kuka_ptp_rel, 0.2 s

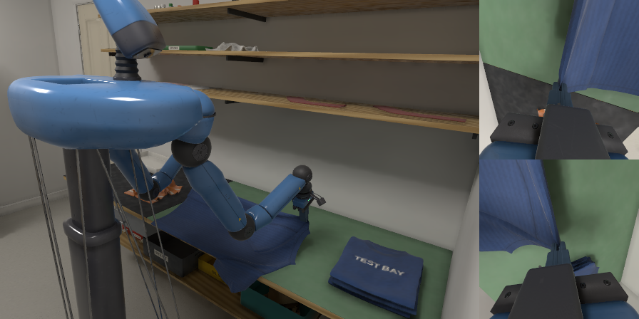R joints 17 26 97 5 -107 -105, 601 -359 141, 29 0 -96, 96 -1 29, 3. L joints 7 24 101 2 -108 -96, 602 273 142, 29 0 -96, -96 0 -29, 3. Torso joints 658. Base. Camera -526 -836 758, 77 57 -30, 60 -80 4

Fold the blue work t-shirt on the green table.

R: PTP_REL {A1 0.01, A2 -0.02, A3 0.05, A4 0.01, A5 -0.02, A6 -0.01}
R: GRIP(0.0)
L: PTP_REL {A1 -0.01, A2 -0.02, A3 0.06, A4 0.00, A5 -0.03, A6 0.00}
L: GRIP(0.0)
SET_base({forward 26.8, left 0.1, turn_left 0.00})
